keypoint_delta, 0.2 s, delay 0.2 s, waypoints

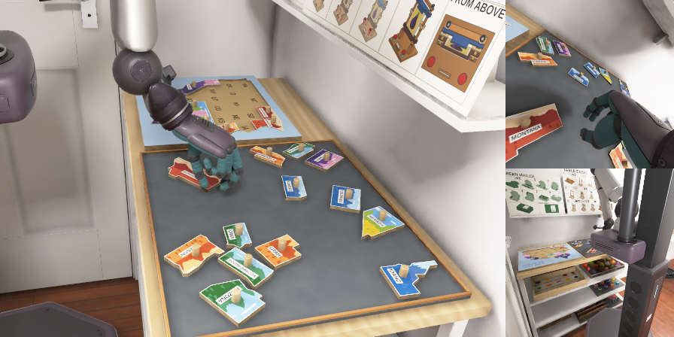R -40 456 750, 5 100 -1, 100 -5 -1, 20, tips 15 30 125, 24 64 126, 6 65 125, -10 40 66, -21 39 60. Base. Camera 511, 3 49 87, 100 -6 0

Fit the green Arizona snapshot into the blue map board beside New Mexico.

R520499390497501505505500493t500500500i499500500m500500500r500500500l501500499 B500500500
